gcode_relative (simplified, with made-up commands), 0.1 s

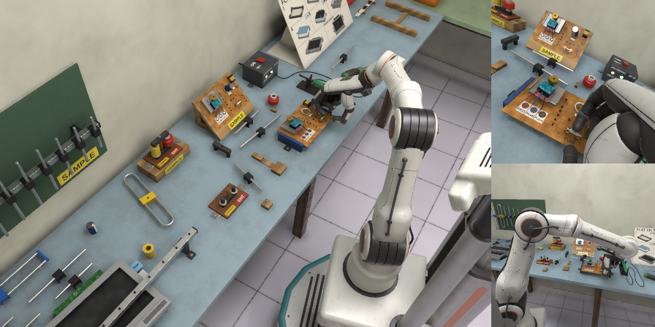R 301 -478 56, 7 23 -97, 96 -30 0, 12, tips 24 42 155, 25 91 156, 9 61 105, -14 57 93, -31 56 83. Base. Camera 248 737 1257, 18 -60 -78, -96 -29 1

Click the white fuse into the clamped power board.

G91 G1 X0.0 Y-0.5 Z-2.9 A0.0 B0.0 C0.0 S12.2
M100 (little) 0.8 -0.6 1.0
